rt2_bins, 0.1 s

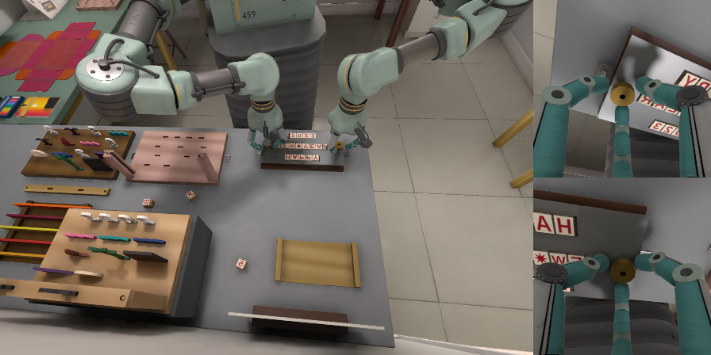R 341 -52 47, 0 0 -100, -60 -80 0, 34, tips 0 -25 146, 21 12 147, -22 12 147. L 396 149 47, 0 0 -100, 61 -79 0, 33, tips 0 25 147, 22 -12 147, -21 -12 147. Base. Camera 794 -93 640, -49 3 -87, 17 98 -7

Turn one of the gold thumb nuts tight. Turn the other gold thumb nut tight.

0 128 128 128 128 128 170 195 128 128 128 128 128 128 128 128 128 128 128 128 128 128 169 195 128 128 128 128 128 128 128 128 128 128 128 128
